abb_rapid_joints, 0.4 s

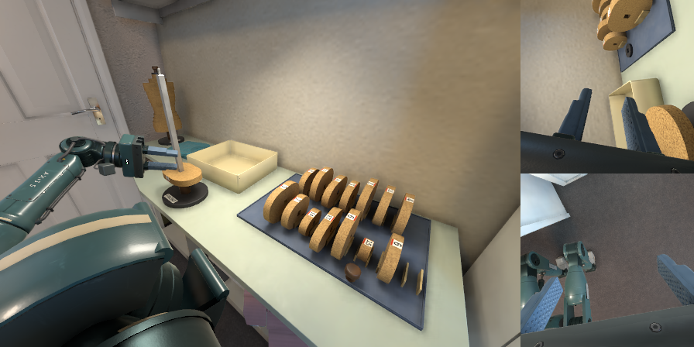R joints 0 106 30 120 -60 106 -141, 300 -358 222, 0 0 -100, 0 -100 0, 110. L joints 113 136 -87 90 -37 77 9, 218 618 200, 90 -35 -25, -14 31 -94, 36. Torso joints 249. Base. Head 50 28. Camera 88 70 425, 57 68 -47, 77 -64 0
T_ROB_R: MoveAbsJ [-0.1,105.9,29.9,120.5,-60.2,105.9,-141.0], vmax, fine, tool0;
T_ROB_R: g_MoveTo 110.0;
T_ROB_L: MoveAbsJ [113.1,135.8,-87.5,89.5,-37.5,76.6,9.3], vmax, fine, tool0;
T_ROB_L: g_MoveTo 36.2;
Set_torso [248.8];
Set_base [0.0,0.0,0.0];
Set_head [50.0,28.1];

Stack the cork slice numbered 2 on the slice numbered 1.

T_ROB_L: MoveAbsJ [107.8,129.5,-83.0,103.1,-43.8,69.5,16.4], vmax, fine, tool0;
Set_head [49.9,28.0];
